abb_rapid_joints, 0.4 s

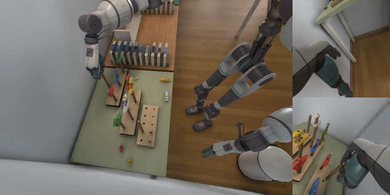R joints 69 39 -50 88 80 -66 -27, 775 -141 995, 2 6 -100, 49 87 6, 2, tips 24 40 133, 27 70 135, 9 55 79. L joints -32 13 18 121 30 -41 -13, 249 382 653, 0 0 -100, -100 0 0, 119, tips 21 14 152, 30 -130 154, 6 -130 154. Torso joints 530. Base. Camera 621 402 1627, -6 -46 -89, -96 28 -8
T_ROB_R: MoveAbsJ [69.1,39.4,-50.3,87.9,79.7,-65.7,-26.6], vmax, fine, tool0;
T_ROB_R: g_MoveTo 1.7;
T_ROB_R: Set_thumb [23.7,40.3,132.9];
T_ROB_R: Set_index [27.2,69.8,135.1];
T_ROB_R: Set_middle [8.8,55.0,79.4];
T_ROB_L: MoveAbsJ [-32.1,12.6,18.1,121.2,30.0,-41.2,-12.8], vmax, fine, tool0;
T_ROB_L: g_MoveTo 119.0;
T_ROB_L: Set_thumb [21.4,13.6,151.9];
T_ROB_L: Set_index [29.9,-129.6,153.6];
T_ROB_L: Set_middle [5.8,-130.2,154.5];
Set_torso [530.3];
Set_base [0.0,0.0,0.0];

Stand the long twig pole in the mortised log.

T_ROB_R: MoveAbsJ [66.9,39.1,-50.6,87.3,78.4,-63.3,-27.8], vmax, fine, tool0;
T_ROB_R: g_MoveTo 0.0;
T_ROB_R: Set_thumb [25.0,48.1,129.8];
T_ROB_R: Set_index [28.6,63.6,132.5];
T_ROB_R: Set_middle [8.8,55.0,79.3];
T_ROB_L: MoveAbsJ [-32.1,12.6,18.1,121.2,30.1,-41.1,-12.9], vmax, fine, tool0;
T_ROB_L: Set_thumb [21.4,13.5,151.9];
T_ROB_L: Set_index [30.0,-129.5,153.6];
T_ROB_L: Set_middle [5.8,-130.1,154.5];
Set_base [-0.1,-0.2,0.0];
